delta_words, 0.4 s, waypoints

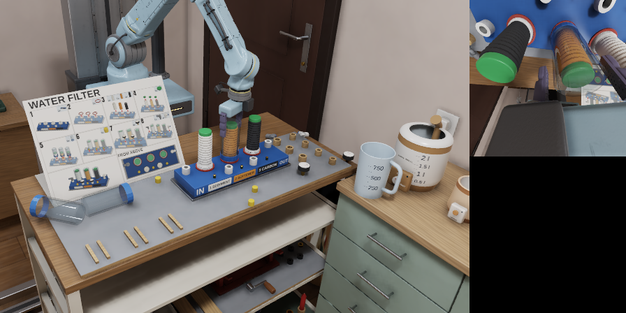R 41 623 1253, -1 100 1, -56 0 -83, 72. Base. Camera 1584, 3 51 86, 100 -5 0

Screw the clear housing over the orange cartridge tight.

R left 26 up 1 away 1 ccw 47 B500500500
